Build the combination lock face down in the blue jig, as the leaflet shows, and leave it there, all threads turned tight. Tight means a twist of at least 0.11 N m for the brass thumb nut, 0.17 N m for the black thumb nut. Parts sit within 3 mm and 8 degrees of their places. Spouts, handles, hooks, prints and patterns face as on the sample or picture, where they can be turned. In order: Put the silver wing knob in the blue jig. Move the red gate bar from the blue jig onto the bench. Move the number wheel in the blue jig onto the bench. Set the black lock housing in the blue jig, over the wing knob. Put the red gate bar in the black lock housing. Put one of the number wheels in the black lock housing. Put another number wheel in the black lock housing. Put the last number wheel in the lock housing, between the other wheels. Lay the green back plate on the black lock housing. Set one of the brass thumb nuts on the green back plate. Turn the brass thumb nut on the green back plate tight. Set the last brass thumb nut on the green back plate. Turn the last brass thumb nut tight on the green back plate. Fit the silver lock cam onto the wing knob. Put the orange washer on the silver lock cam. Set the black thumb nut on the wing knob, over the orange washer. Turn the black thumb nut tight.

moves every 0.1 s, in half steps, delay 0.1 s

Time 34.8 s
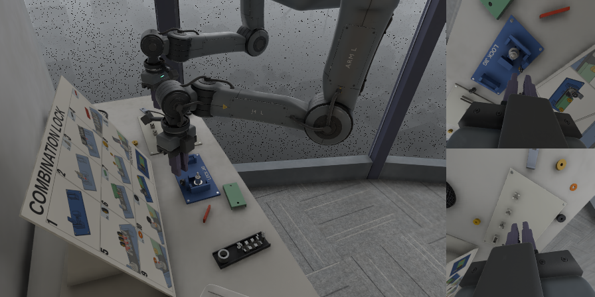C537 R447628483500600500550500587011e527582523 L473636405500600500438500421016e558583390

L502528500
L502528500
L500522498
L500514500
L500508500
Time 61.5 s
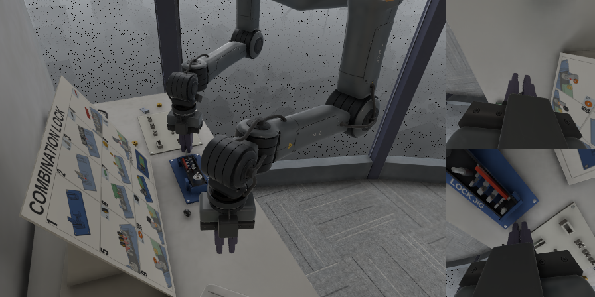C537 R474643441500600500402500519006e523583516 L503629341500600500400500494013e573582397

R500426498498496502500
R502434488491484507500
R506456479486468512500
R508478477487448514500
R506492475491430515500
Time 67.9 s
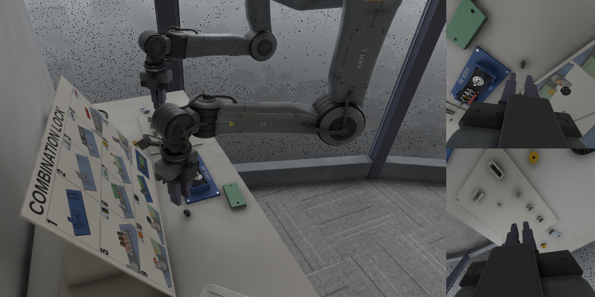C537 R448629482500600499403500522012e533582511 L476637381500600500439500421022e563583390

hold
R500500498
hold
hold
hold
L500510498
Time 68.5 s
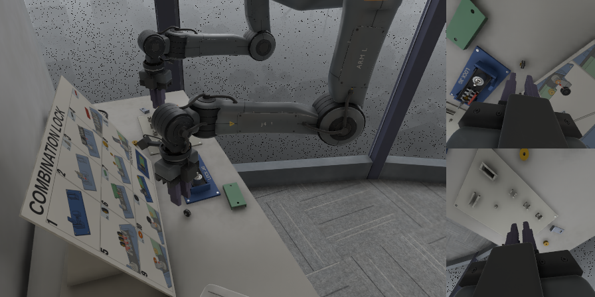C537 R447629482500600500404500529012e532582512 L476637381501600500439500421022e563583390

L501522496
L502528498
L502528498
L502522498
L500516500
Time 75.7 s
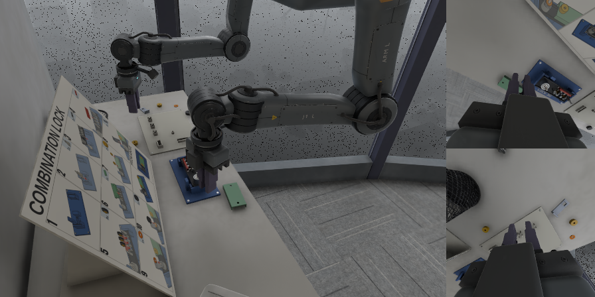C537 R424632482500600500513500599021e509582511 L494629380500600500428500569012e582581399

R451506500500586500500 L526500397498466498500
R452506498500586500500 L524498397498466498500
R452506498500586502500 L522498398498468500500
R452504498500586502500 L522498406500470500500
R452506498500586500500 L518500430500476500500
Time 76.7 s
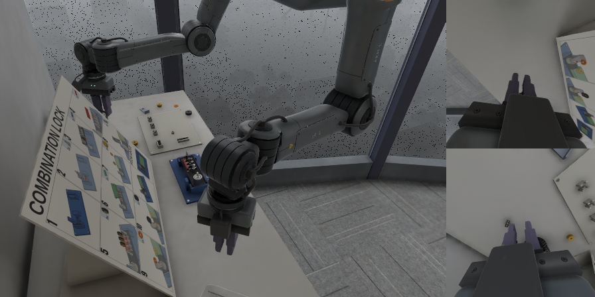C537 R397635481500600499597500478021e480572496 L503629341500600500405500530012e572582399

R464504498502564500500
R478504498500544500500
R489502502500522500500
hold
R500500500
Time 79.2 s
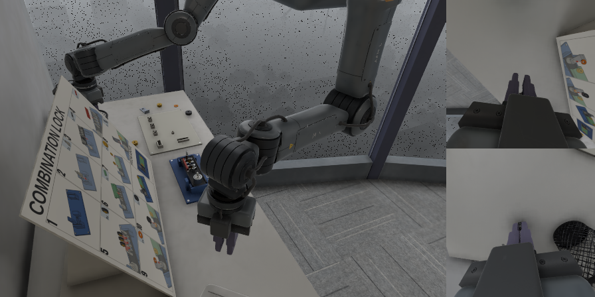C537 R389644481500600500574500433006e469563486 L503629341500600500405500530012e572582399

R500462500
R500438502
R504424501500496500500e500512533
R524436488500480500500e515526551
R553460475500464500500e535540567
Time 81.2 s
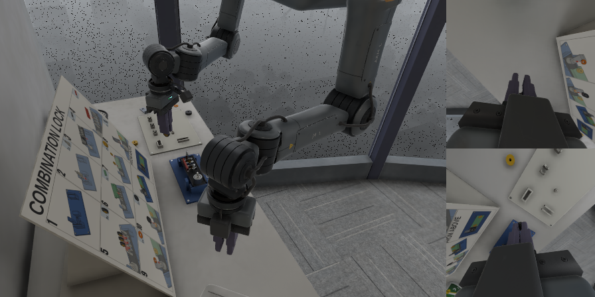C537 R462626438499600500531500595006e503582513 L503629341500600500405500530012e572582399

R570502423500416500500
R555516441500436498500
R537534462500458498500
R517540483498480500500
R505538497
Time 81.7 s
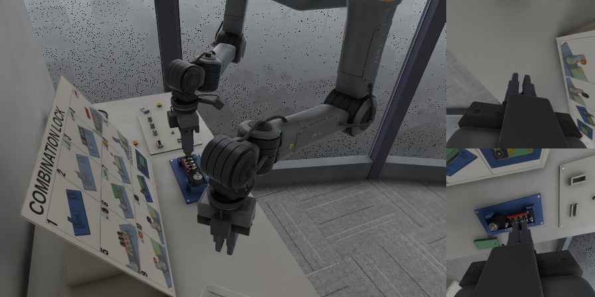C537 R478630420500600501466499594006e508582503 L503629341500600500405500530012e572582399

R498522502
hold
R500500500
hold
hold
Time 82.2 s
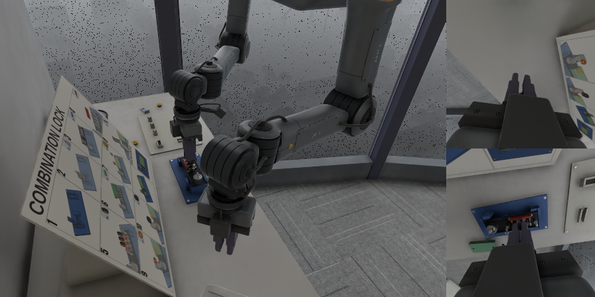C537 R479635420500600500464500593006e511582503 L503629341500600500405500530012e572582399

hold
R498508502
R498514502
R500516500
R500514500
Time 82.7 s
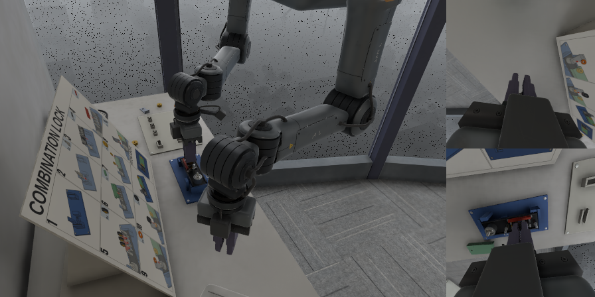C537 R479637420500600500464500593006e512582503 L503629341500600500405500530012e572582399

R500510500
R500504500
hold
hold
hold
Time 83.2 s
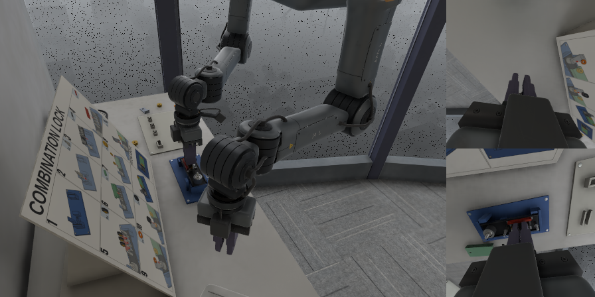C537 R478638420500600500464500593006e512582503 L503629341500600500405500530012e572582399

R500500500500500500510
R500500500500500500506
hold
hold
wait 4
R500480500 L502500513500496500540
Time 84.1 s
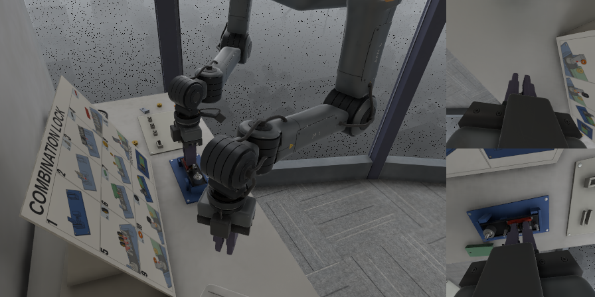C537 R478638420500600500464500593012e512582503 L503629341500600500405500530012e572582399

R497460506 L505502531500490500540
R485460530500508500500 L506506558500482500540
R472470556500518500500 L510508581500476500540
R462484579500524498500 L514510596500472500537
R456494592500528498500 L513510600500470500500
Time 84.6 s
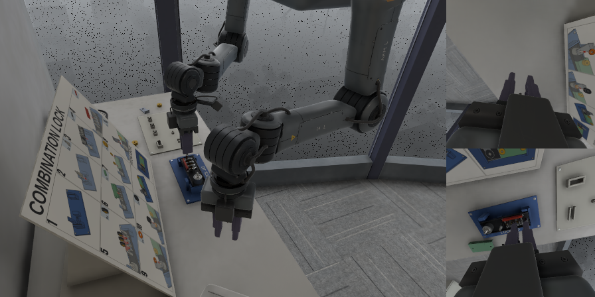C537 R475631426499600500470500595012e510582508 L505630352500600500402500518032e580581401

R453498595502530500500 L511508597500468500500
R453498593502530500500e507496554 L511508597502468500500
R451498593500530500500 L511510599502470500500
R451498593500530500500 L511510597500470500500
R453498593502530500500 L512518583500474500500
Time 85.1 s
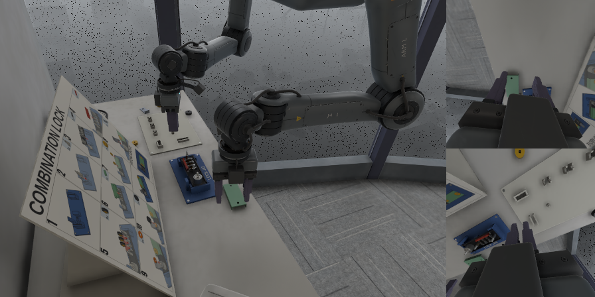C537 R462629452500600500497500600012e514582523 L508632380500600500401500488055e596577397

R453498593502528500500 L509526563502480500500
R453498593500528502500 L504530537502488500500
R457500586500526502500 L500530514
R469500562502520500500 L500518500
R479498539502512500500
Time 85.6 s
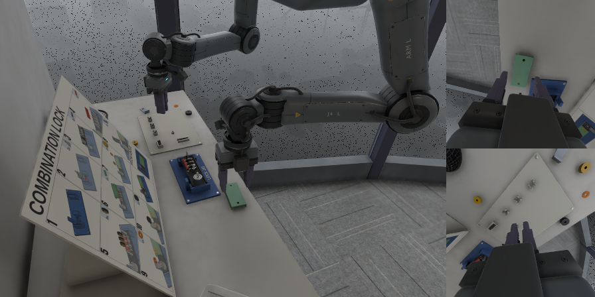C537 R450629477500600499524501597012e521581528 L510639395500600500404500473055e598575393

R489500518502506500500
L500500500
R500500500500500500500
hold
hold
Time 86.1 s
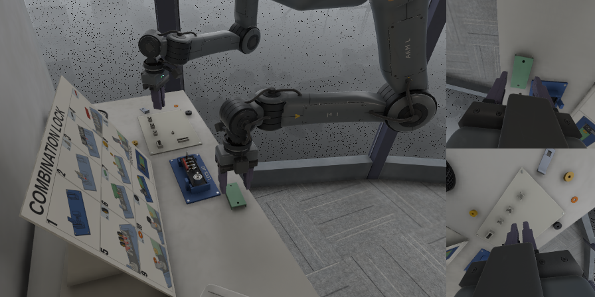C537 R447629483500600500530500595012e521581528 L510640394500600500404500473055e598575393

L500510500
L500522500
L500528500
L500528498
L500522498
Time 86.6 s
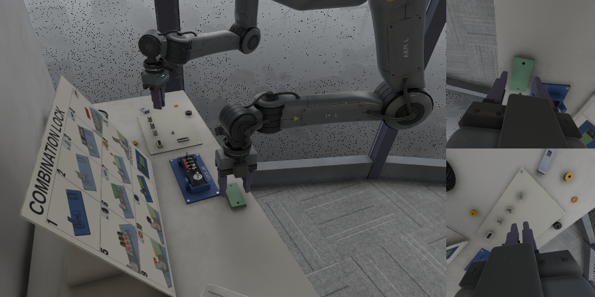C537 R447629483500600500530500595012e521581528 L510644394500600500404500473055e598576397

L500514500
L500506500
hold
hold
L500500500500500500479
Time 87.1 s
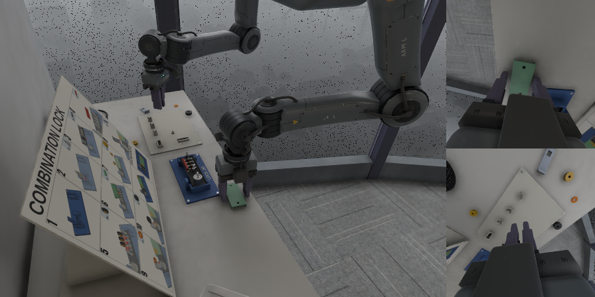C537 R447629483500600500530500595012e521581528 L510647394500600500404500473055e597576399

hold
hold
hold
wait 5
L498500500500500500494
hold
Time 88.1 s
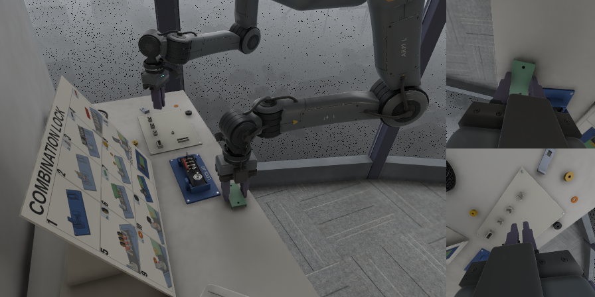C537 R447629483500600500530500595012e521581528 L510647394500600500404500473040e597576399

L500500500
hold
L500498500
L500482500
L500462500
L500438498
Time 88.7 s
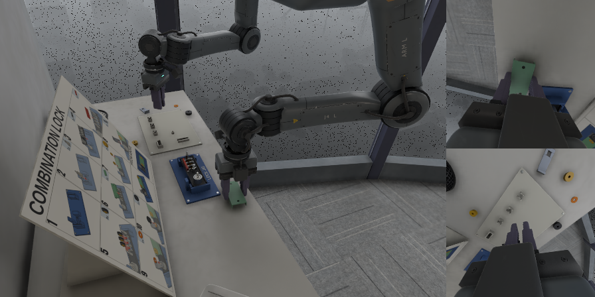C537 R447629483500600500530500595012e521581528 L510644394500600500404500473040e597576398

L495424503
L477434518500498500500
L455456537500496500500
L434478555500494500500
L419494567500492500500
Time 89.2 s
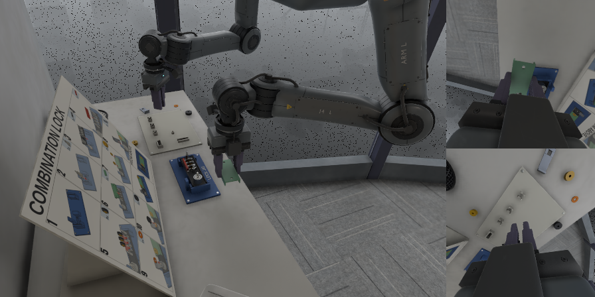C537 R447629483500600500530500595012e521581528 L504629400500600500404500471040e592577383

L413500570502492500500
L415502570502492500500
R500500500 L426508564502492500500
L438516550
L465528528500496502500
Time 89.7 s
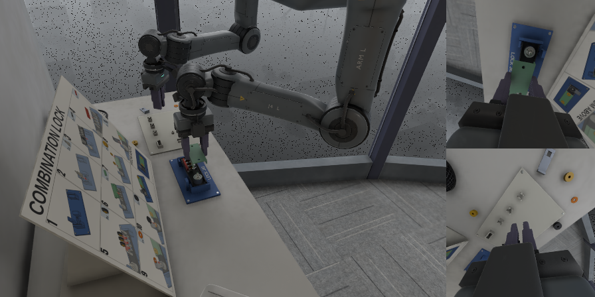C537 R447629483500600500530500595012e521581528 L481630418500600500407500464040e566582387

L488532510500498502500
L502522500
hold
hold
hold
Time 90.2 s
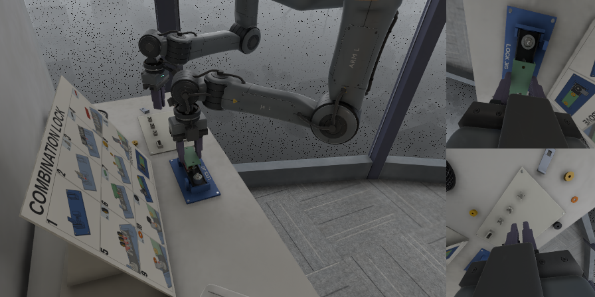C537 R447629483500600500530500595012e521581528 L479635420500600500407500463040e563583392

L501504496
L503510494502502500500
L503514496
L502514500
L500514500
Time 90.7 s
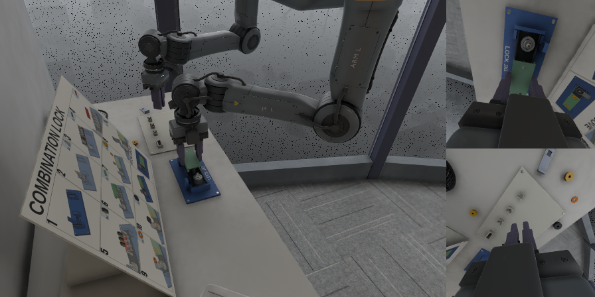C537 R447629483500600500530500595012e521581528 L479638419500600501407500464040e564583393

L498512500
hold
L500502500
hold
hold
L500502500500500500510
L500502500500500500509
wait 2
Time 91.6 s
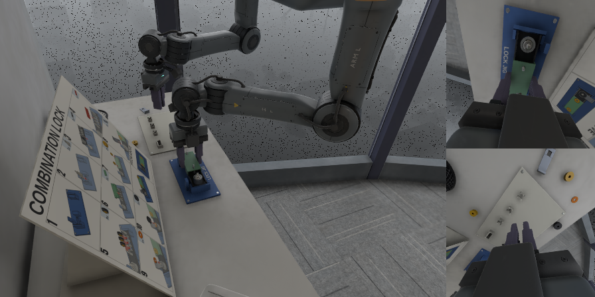C537 R447629483500600500530500595012e521581528 L479640419500600500407500464040e564583394

hold
hold
hold
hold
R496502513500496500520 L500480500
R493506531500492500500 L502462498
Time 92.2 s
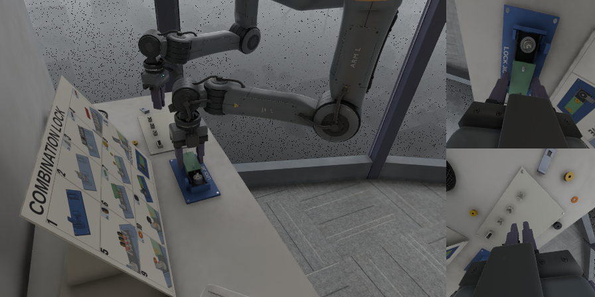C537 R447629483500600500530500595012e521581528 L479640419500600501407500464049e564583394

R488512557500486500500 L506454479500502500500
R482516578500480500500 L514456454500504500500
R480518592500478500500 L523472427500508500500
R479520596502476500500 L531492406500512498500e553496499
R480522594502476500500 L534500396500512498500e553496509
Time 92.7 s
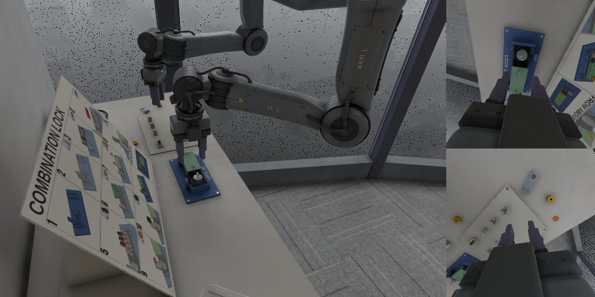C537 R443632500500600499516501599032e527582523 L482629410499600501406499467049e568582388

R481522588502478500500 L534500396498512500500e545496512
R485526560500484502500 L531498394498512500500e536496514
R491530531500492502500 L531498394498512500500
R496520510502496500500 L533500394498512500500
R499506504 L532500396498512500500
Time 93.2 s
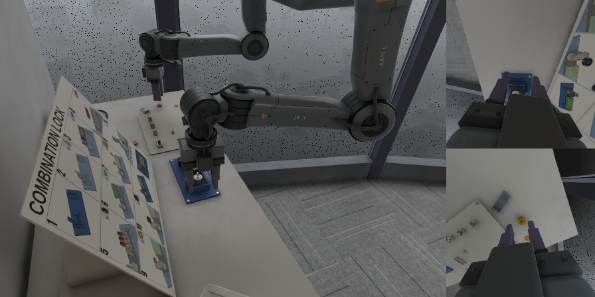C537 R439639519500600499499501600032e528582514 L491629381500600501402500479049e579581393

L532500398500512500500
L532498396500512500500
R498500498 L530498396498510500500
L527498403498510500500
L521500428498508500500
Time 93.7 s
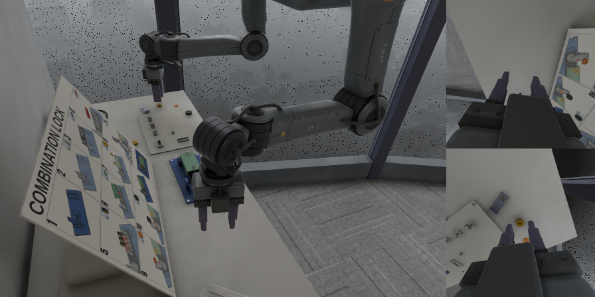C537 R439640519500600500498500600032e528582514 L500629352500600501401500490049e576582399

L512500453498506500500
L506500479
L501500494
hold
L500500500
hold
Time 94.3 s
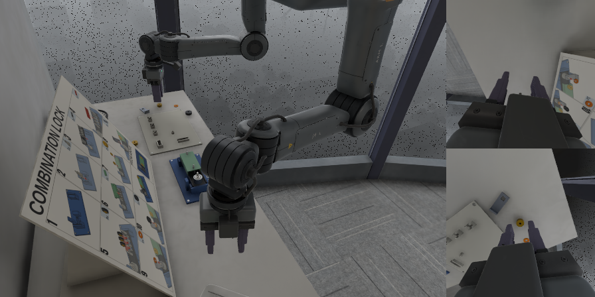C537 R439640519500600500498500600032e527582514 L503629341500600500400500494049e573582398

R500510498
R500520498
R500526498
R500528500
R500522500
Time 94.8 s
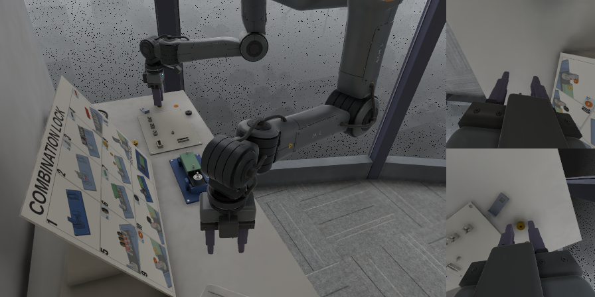C537 R439644519500600500498500600032e527582512 L503629341500600500400500494049e573582398

R502516500
R502508500
hold
hold
R500500500500500500480
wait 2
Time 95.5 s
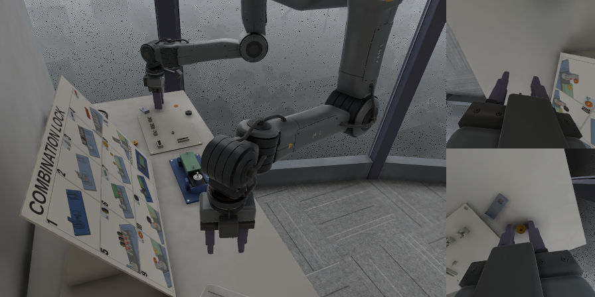C537 R439647519500600500498500600032e527582510 L503629341500600500400500494049e573582398

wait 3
R500500500500500500495
hold
hold
R500484500
R500464500
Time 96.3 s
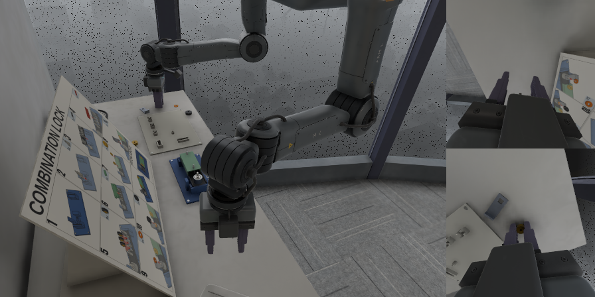C537 R439647518500600500498500600017e527582510 L503629341500600500400500494049e573582398

R500440502
R501428496500494500500
R508442475500470500500
R518468452500446498500
R525488435500428498500e521496508
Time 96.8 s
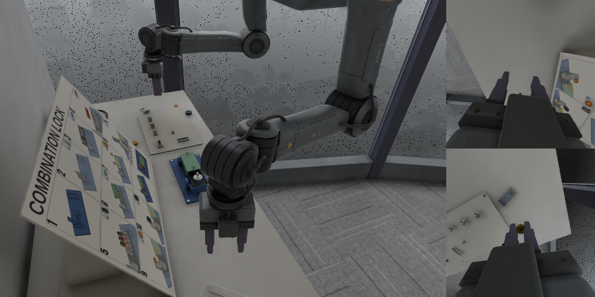C537 R440632515500600501483499598017e529582518 L503629341500600500400500494049e573582398

R528498430498418500500e524496502
R529500428498416500500e522496500
R529500428500414500500
R529500428500414500500
R529500426498416500500
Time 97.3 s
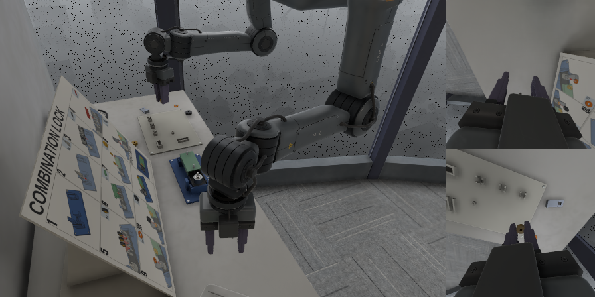C537 R448631496500600501418499557017e534581521 L503629341500600500400500494049e573582398

R529498426498416500500
R529498426498414500500
R529500428500414500500
R529500428500416500500
R529500428500416500500
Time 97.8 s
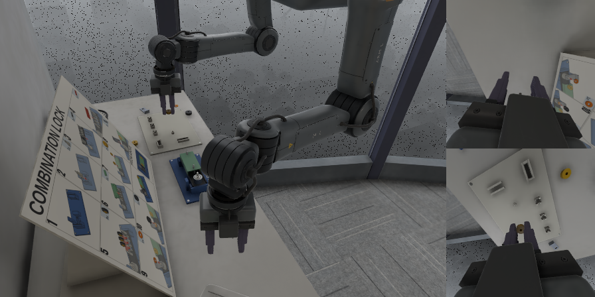C537 R456631475500600501402500478017e535581521 L503629341500600500400500494049e573582398

R529500428498416500500
R529500428498416500500
R529500426500416500500
R529500428500416500500
R529498428500414498500
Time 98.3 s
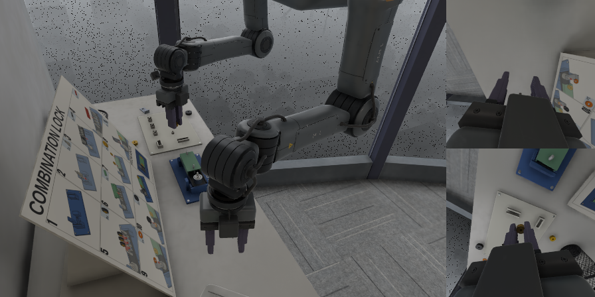C537 R464631455499600501449500414017e531582517 L503629341500600500400500494049e573582398

R531498426500414498500
R529500426498416500500
R529500428498416500500
R528500430500418500500
R525506439500430500500
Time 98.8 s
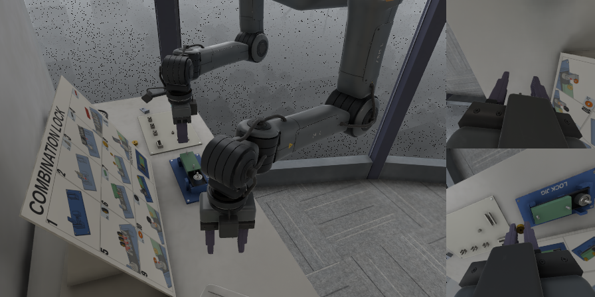C537 R473631435500600500528500404017e525582507 L503629341500600500400500494049e573582398

R518514454500448500500
R510510477498470500500
hold
R500500500
hold
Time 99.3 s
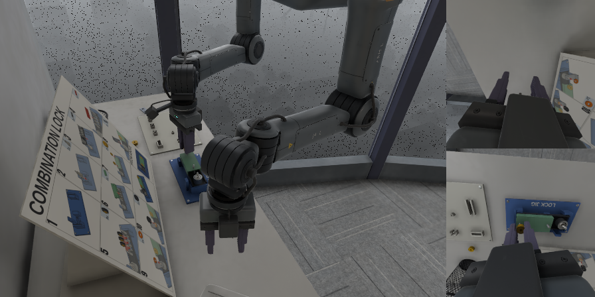C537 R476633427500600500558500419017e522582501 L503629341500600500400500494049e573582398

hold
hold
R498506502502500500500
R497512504
hold
hold
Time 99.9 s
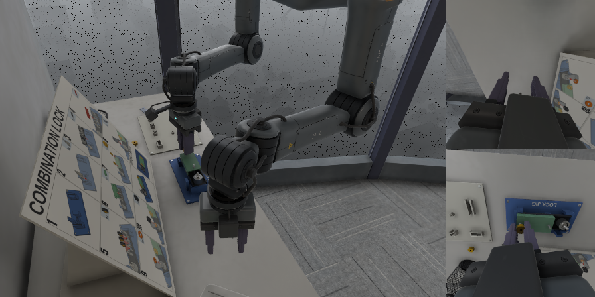C537 R475634427500600500558500419017e521582501 L503629341500600500400500494049e573582398

hold
R502502502
R504500503
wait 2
R500502500500498500500
R500504500
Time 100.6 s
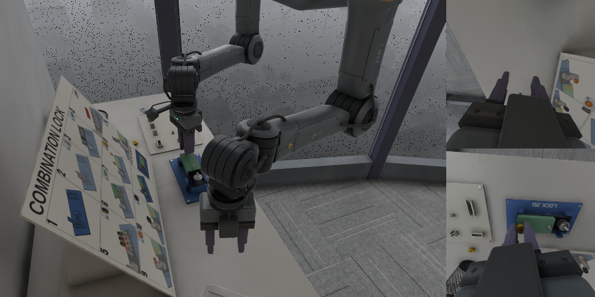C537 R476634428500600500558501419017e521582501 L503629341500600500400500494049e573582398

R500504500
hold
hold
R500506500500500500490
R500512500
R500510500
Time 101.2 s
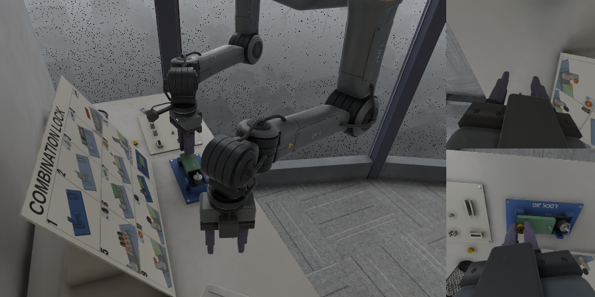C537 R476635428500600500559501419017e520582502 L503629341500600500400500494049e573582398

R500504500500504498500
R500502500500520498500
R502504500500542500500
R502504500500570500500
R500502502500594500500
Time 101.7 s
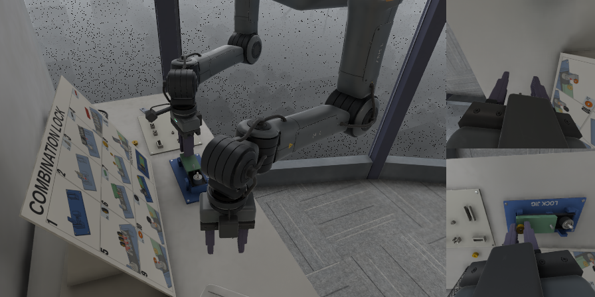C537 R476636428500600501545501411017e519582503 L503629341500600500400500494049e573582398

R500502502500606500500
R502502502500610498500
R502502502500608498500
R502502500500606500500
R502502500500608500500
